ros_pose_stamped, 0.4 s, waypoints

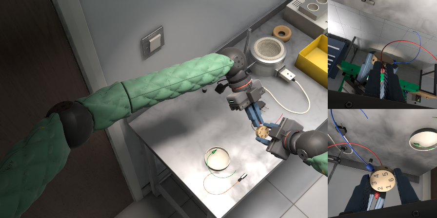R 708 -399 184, 55 45 -70, -82 45 -36, 39. L 734 -377 207, -55 -45 -70, 71 -70 -11, 7. Camera 158 -187 1190, 52 9 -85, 8 -100 -6
right_pose: {position: {x: 0.7083, y: -0.3990, z: 0.1835}, orientation: {x: -0.524, y: 0.758, z: 0.030, w: 0.387}}
right_gripper: {position: 0.0393}
left_pose: {position: {x: 0.7339, y: -0.3772, z: 0.2066}, orientation: {x: 0.841, y: 0.377, z: -0.374, w: 0.100}}
left_gripper: {position: 0.0074}

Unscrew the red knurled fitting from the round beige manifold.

right_pose: {position: {x: 0.7084, y: -0.3989, z: 0.1832}, orientation: {x: -0.523, y: 0.760, z: 0.030, w: 0.386}}
right_gripper: {position: 0.0292}
left_pose: {position: {x: 0.7353, y: -0.3762, z: 0.2075}, orientation: {x: 0.585, y: 0.712, z: -0.380, w: -0.077}}
left_gripper: {position: 0.0004}
